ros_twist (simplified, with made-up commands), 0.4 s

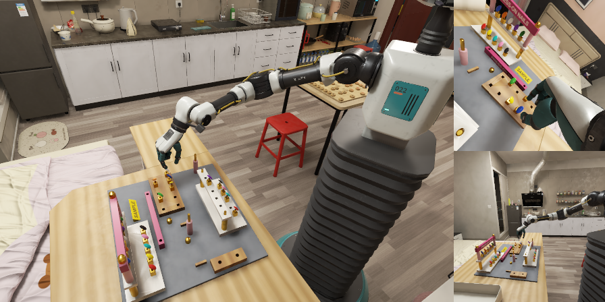R 428 -632 132, 0 3 -100, 96 -28 -1, 17, tips 15 24 124, 15 69 126, 7 44 74, -10 40 66, -21 39 60. Base. Camera 949 -52 801, -66 -42 -62, -56 82 5

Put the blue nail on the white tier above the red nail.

twist: {linear: {x: 0.004, y: -0.032, z: -0.069}, angular: {x: -0.04, y: 0.02, z: -0.49}}
gripper: {position: 0.017}
thumb: {thumb_x: 0.000, thumb_y: 0.000, thumb_z: 0.000}
index: {index_x: 0.000, index_y: 0.000, index_z: 0.000}
middle: {middle_x: 0.000, middle_y: 0.000, middle_z: 0.000}
ring: {ring_x: 0.000, ring_y: 0.000, ring_z: 0.000}
little: {little_x: 0.000, little_y: 0.000, little_z: 0.000}
cmd_vel: {linear: {x: 0.000, y: 0.000}, angular: {z: 0.000}}
